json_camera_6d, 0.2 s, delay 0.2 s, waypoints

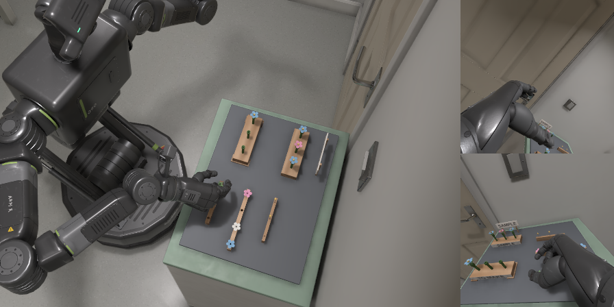R -25 64 1235, 42 -27 86, 82 53 -23, 14, tips 15 27 124, 15 67 125, 6 44 74, -10 41 66, -21 39 60. L 19 -451 1236, 20 93 -31, -96 25 11, 96, tips 15 12 123, 21 -106 124, 4 -106 125, -13 -107 122, -28 -104 102. Base. Camera 1240, 1 -40 -92
{"right": {"position": [-0.025, 0.064, 1.235], "rotation": [0.391, -0.805, -0.446, 0.817, 0.527, -0.234], "gripper": 0.014, "thumb": [0.015, 0.027, 0.124], "index": [0.015, 0.067, 0.125], "middle": [0.006, 0.044, 0.074], "ring": [-0.010, 0.041, 0.066], "little": [-0.021, 0.039, 0.060]}, "left": {"position": [0.019, -0.451, 1.236], "rotation": [-0.179, -0.276, -0.944, -0.963, 0.248, 0.110], "gripper": 0.096, "thumb": [0.015, 0.012, 0.123], "index": [0.021, -0.106, 0.124], "middle": [0.004, -0.106, 0.125], "ring": [-0.013, -0.107, 0.122], "little": [-0.028, -0.104, 0.102]}, "base": [0.000, 0.000, 0.000]}

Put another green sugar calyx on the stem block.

{"right": {"position": [-0.056, 0.129, 1.225], "rotation": [0.347, -0.840, -0.417, 0.851, 0.469, -0.236], "gripper": 0.014, "thumb": [0.015, 0.026, 0.124], "index": [0.015, 0.067, 0.125], "middle": [0.006, 0.044, 0.074], "ring": [-0.010, 0.041, 0.065], "little": [-0.021, 0.039, 0.060]}, "left": {"position": [0.019, -0.451, 1.236], "rotation": [-0.180, -0.274, -0.945, -0.962, 0.248, 0.111], "gripper": 0.096, "thumb": [0.015, 0.012, 0.123], "index": [0.021, -0.106, 0.124], "middle": [0.004, -0.106, 0.125], "ring": [-0.013, -0.107, 0.122], "little": [-0.028, -0.104, 0.102]}, "base": [0.000, -0.001, 0.000]}
